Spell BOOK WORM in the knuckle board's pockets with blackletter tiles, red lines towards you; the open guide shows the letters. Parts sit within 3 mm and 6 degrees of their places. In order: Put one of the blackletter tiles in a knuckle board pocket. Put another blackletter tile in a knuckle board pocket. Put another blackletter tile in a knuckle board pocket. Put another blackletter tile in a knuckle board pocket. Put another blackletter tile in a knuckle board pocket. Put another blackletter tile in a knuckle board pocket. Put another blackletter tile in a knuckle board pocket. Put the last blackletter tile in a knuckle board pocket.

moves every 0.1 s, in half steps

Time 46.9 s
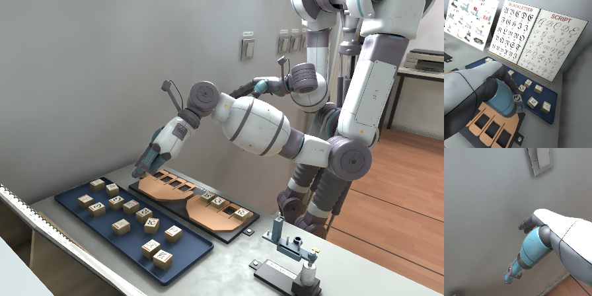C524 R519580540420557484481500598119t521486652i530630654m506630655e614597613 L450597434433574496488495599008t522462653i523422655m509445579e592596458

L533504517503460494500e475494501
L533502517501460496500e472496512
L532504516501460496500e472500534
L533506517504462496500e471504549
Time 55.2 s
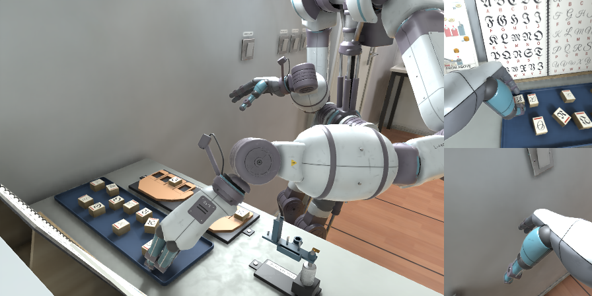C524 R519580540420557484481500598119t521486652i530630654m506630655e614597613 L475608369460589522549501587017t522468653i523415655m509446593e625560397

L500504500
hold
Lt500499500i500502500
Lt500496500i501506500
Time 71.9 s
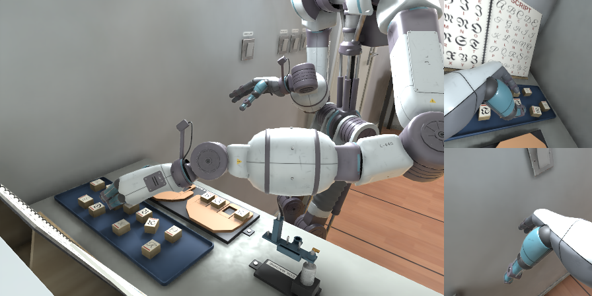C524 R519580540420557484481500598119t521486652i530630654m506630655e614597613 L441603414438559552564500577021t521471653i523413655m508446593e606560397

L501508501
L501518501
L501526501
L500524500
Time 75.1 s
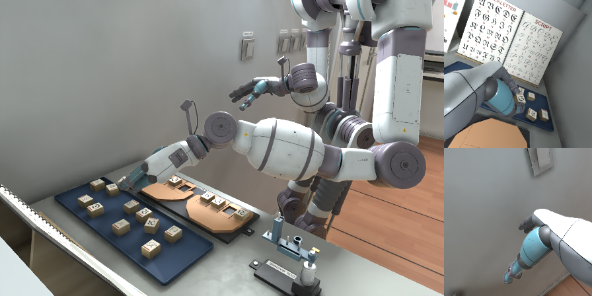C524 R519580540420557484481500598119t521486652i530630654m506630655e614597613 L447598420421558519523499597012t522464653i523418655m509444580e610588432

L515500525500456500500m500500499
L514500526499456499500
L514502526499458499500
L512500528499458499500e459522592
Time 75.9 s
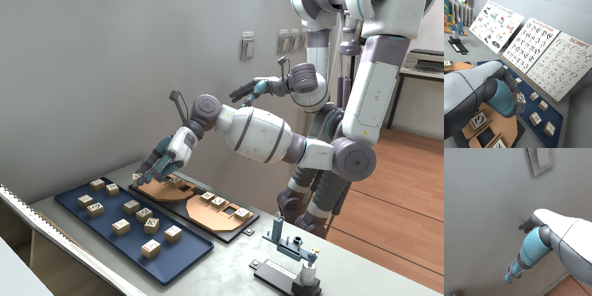C524 R519580540419557484481500598119t521486652i530630654m506630655e614597613 L453598427424558472465499594012t522464653i524419655m509444579e595597459

L509502522499458499500e439490520
L510504525500458500500e438496549
L508504527500458500500e439498563
L508506524500460497500e439494566
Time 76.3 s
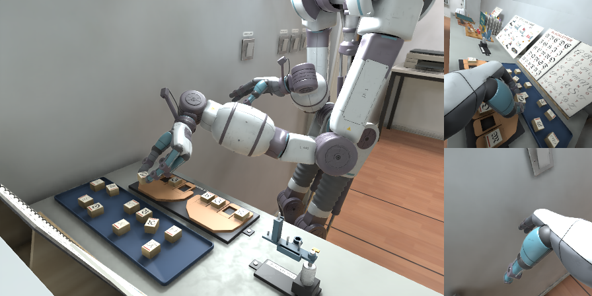C524 R519580540420557484481500598119t521486652i530630654m506630655e614597613 L456598430435558451440499580012t522464653i524419655m509444579e584595466

L506512520500464497500e446494570
L504516517500468500500e456492563
L505526513500476500500e469494545
L503526508499484499500t501494499i500507498
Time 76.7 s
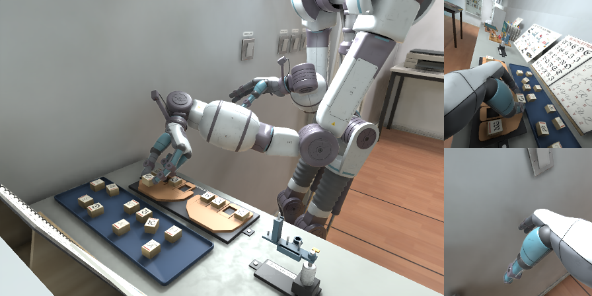C524 R519580540420557484481500598119t521486652i530630654m506630655e614597613 L458602433447558438424499565012t522464653i524419655m509444579e576594478

L500528503t501496499i500504499m500500501
L500526500m500501502
L500516500m500501503
hold
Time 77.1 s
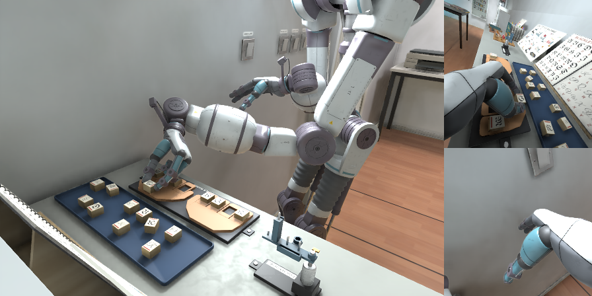C524 R519580540420557484481500598119t521486652i530630654m506630655e614597613 L458607433450558436422500562013t522464653i523418655m509445580e575594480

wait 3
Lt500498500i500502500
Lt500501500i500501500
Li500499500
Lt500501500
Lt500501500i500499500
Li500498500
Lt500504500i499496500
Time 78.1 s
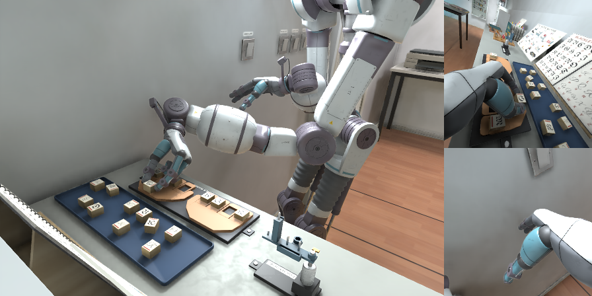C524 R519580540420557484481500598119t521486652i530630654m506630655e614597613 L458607434449559437422500562015t522466653i523416655m509445582e575594480

hold
Lm500501505
Lt500502500m500500507
Lm500500508
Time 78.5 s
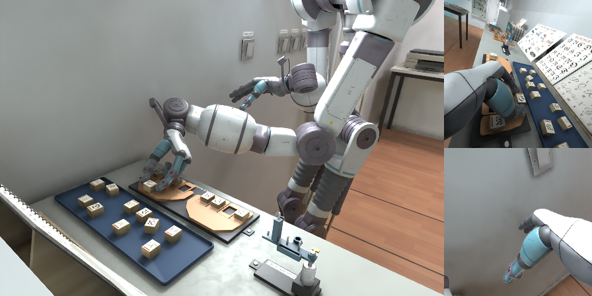C524 R519580540420557484481500598119t521486652i530630654m506630655e614597613 L458607434449559437422500562021t522470653i522413655m509446587e575594480

Lm500500503
L500492500m500500503
L500480500m500500503
L501472499501502501500t499500500
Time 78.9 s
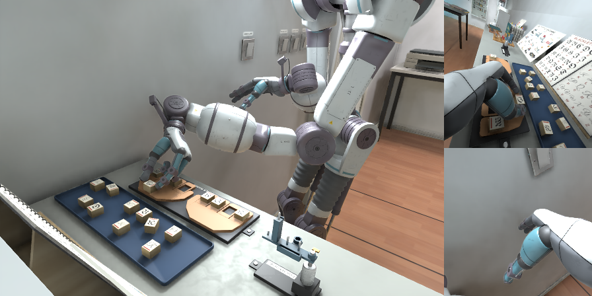C524 R519580540420557484481500598119t521486652i530630654m506630655e614597613 L458605434449559437422500563021t522471653i522413655m509446591e575594480

L501476499503508500500m500500502
L503484497503516497500
L503488494503524497500
L504490493503532497500e549512455
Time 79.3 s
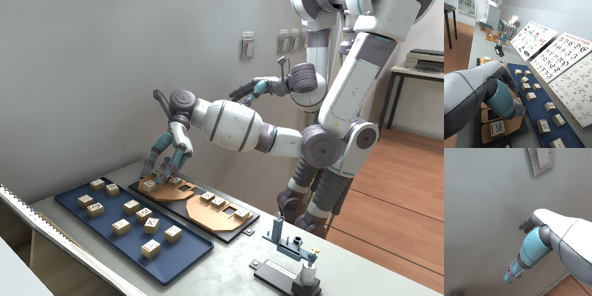C524 R519580540420557484481500598119t521486652i530630654m506630655e614597613 L458601433443561445430500572021t521471653i522413655m509446592e579595477

L504492493503538497500e557512447
L504494493503540497500e561508442
L504498493504542496500e561504434
L504498493504542496500e558496420
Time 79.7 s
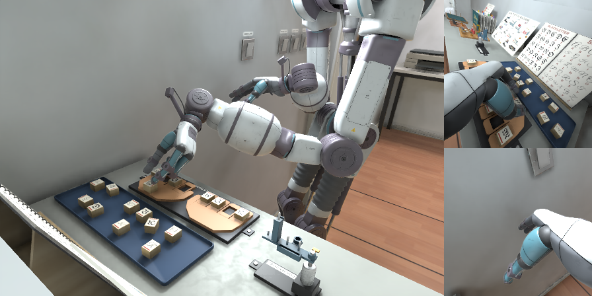C524 R519580540420557484481500598119t521486652i530630654m506630655e614597613 L458600433432564464453500588021t521471653i522413655m509446592e590597465

L504502493503542494500e556492418
L501498490501542496500e553488424
L502500491503542494500e551486427
L501500493503542494500e549482426
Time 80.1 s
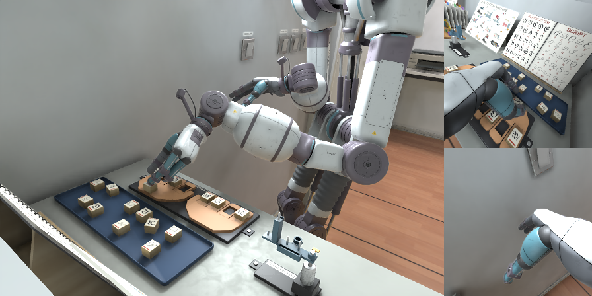C524 R519580540420557484481500598119t521486652i530630654m506630655e614597613 L459600432427567485480500598021t521471653i522413655m509446592e601595450

L500500492503542494500
L500498489501542496500
L500498489501542496500e539466416
L501500490500540494500e535460412
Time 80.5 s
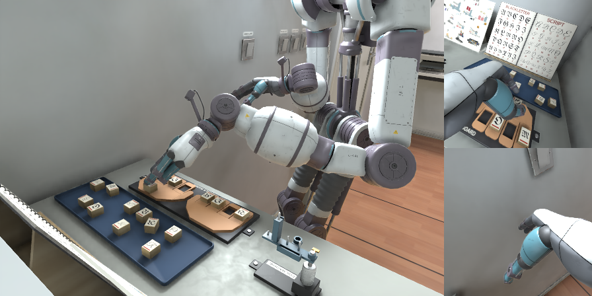C524 R519580540420557484481500598119t521486652i530630654m506630655e614597613 L458600432429570506509500600021t521471653i522413655m509446592e609590435

L498498490500542494500
L497498492500542494500
L497500489500542494500
L498500490500542494500
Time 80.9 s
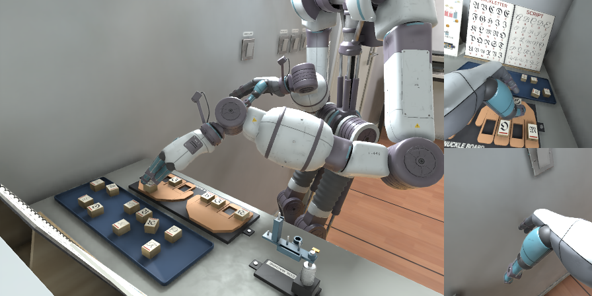C524 R519580540420557484481500598119t521486652i530630654m506630655e614597613 L458600431436573525536500593021t521471653i522413655m509446592e614580419

L497498489500542494500e509432413
L495498490498542496500e502426415
L494500492498542496500e497424418
L494500492497542494500e491422424
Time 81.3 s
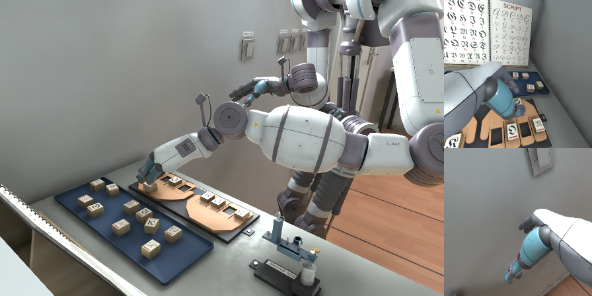C524 R519580540420557484481500598119t521486652i530630654m506630655e614597613 L458600431448575540562500579021t521471653i522413655m509446592e615567403

L495500493497542494500e486420430
L494496492497540497500e480418436
L494500492497540497500e476420440
L494500492496542496500e468422446
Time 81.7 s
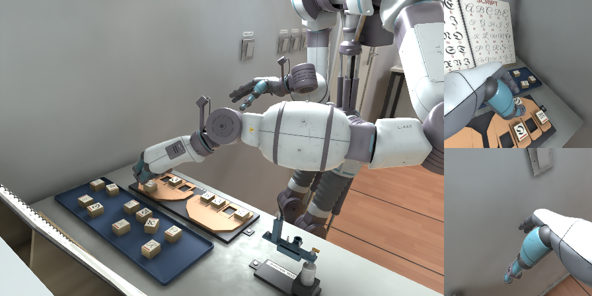C524 R519580540420557484481500598119t521486652i530630654m506630655e614597613 L458600431463578550581501558021t521471653i522413655m509446592e611552390

L494498492496542496500
L494496492496542496500
L493498493496540496500
L493498493494540497500
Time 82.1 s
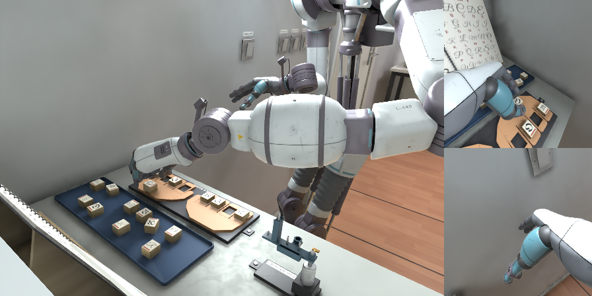C524 R519580540420557484481500598119t521486652i530630654m506630655e614597613 L457600431478581555593500536021t521471653i522413655m509446592e604539382

L491498495496542499500
L493498496496542499500
L491498498496542499500
L493498499494542500500
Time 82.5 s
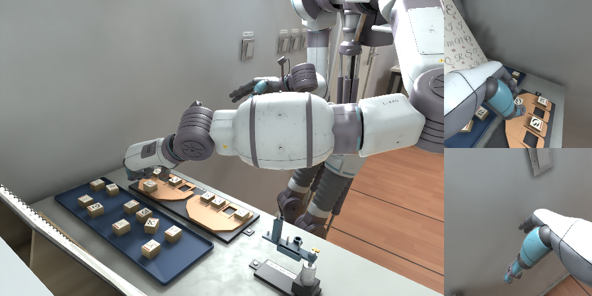C524 R519580540420557484481500598119t521486652i530630654m506630655e614597613 L457600430497583555600500505021t521471653i522413655m509446592e597536382

L493498502494542500500
L493498502494542500500
L494498500494540500500
L494498500493540502500
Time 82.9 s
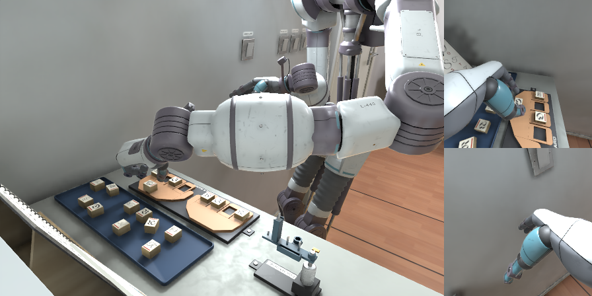C524 R519580540420557484481500598119t521486652i530630654m506630655e614597613 L456599430512585551597501476021t521471653i522413655m509446592e588539386

L496500502493542502500
L494498503493542502500
L496500502493540502500
L496498502494536503500
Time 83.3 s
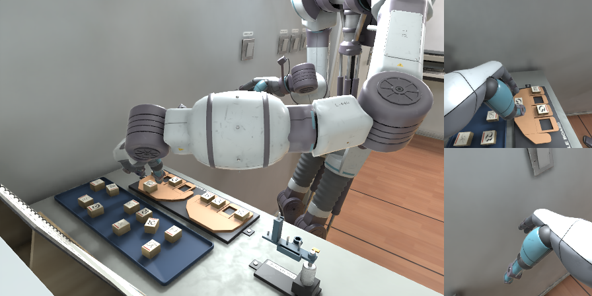C524 R519580540420557484481500598119t521486652i530630654m506630655e614597613 L456599430523588542586501450021t521471653i522413655m509446592e577540390

L497500503496532502500
L499500501497524500500
L499500501497516500500
hold
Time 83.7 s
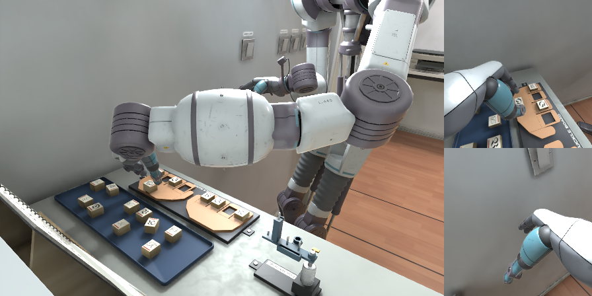C524 R519580540420557484481500598119t521486652i530630654m506630655e614597613 L456600430528589536578501437021t521471653i522413655m509446592e570540393

L500498500500504500500
L500500500
L499500501500500500500
hold
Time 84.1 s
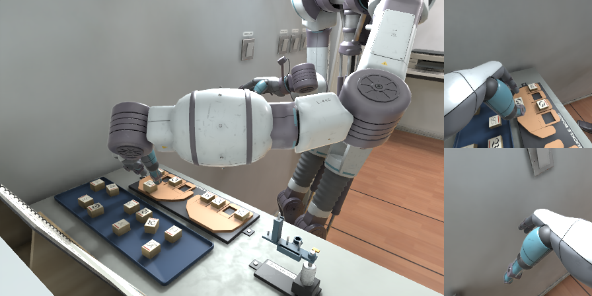C524 R519580540420557484481500598119t521486652i530630654m506630655e614597613 L456599430529589536577501437021t521471653i522413655m509446592e569540394

L500502500
L500510500
L499518501
L499524504
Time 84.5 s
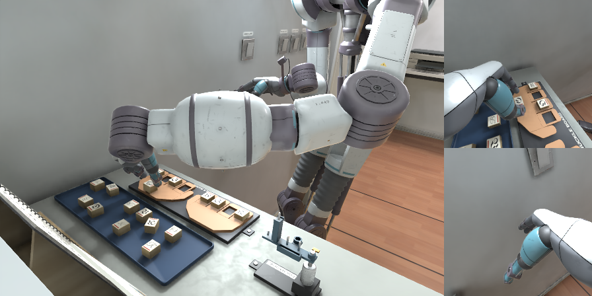C524 R519580540420557484481500598119t521486652i530630654m506630655e614597613 L456602430529589536577501437021t521471653i522413655m509446592e569541394

L497524503
L499522501
L500516500
L501510499
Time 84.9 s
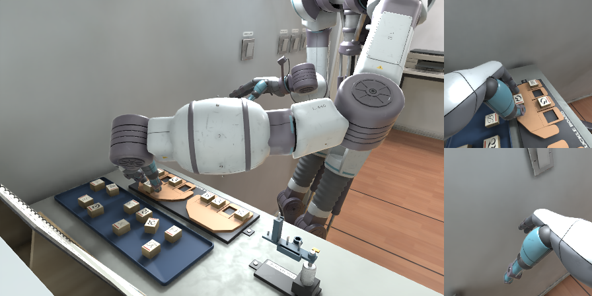C524 R519580540420557484481500598119t521486652i530630654m506630655e614597613 L455606431529589536577501437021t521471653i522413655m509446592e568542396

hold
L500502500
Lt500498500i500503500e497492497
Lt500495500i501507500
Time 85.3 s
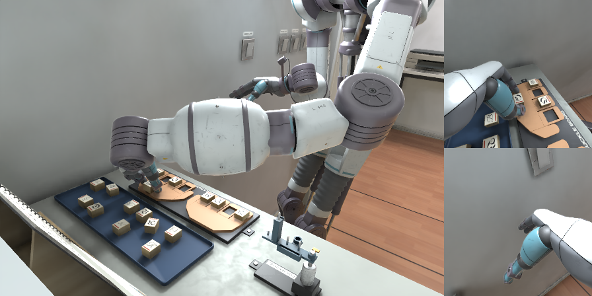C524 R519580540420557484481500598119t521486652i530630654m506630655e614597613 L456606431529589536577500437020t521470653i522414655m509446592e568542396

hold
Lt500496500i501507500
Lt500496500i500504500
Lt500497499i500504499
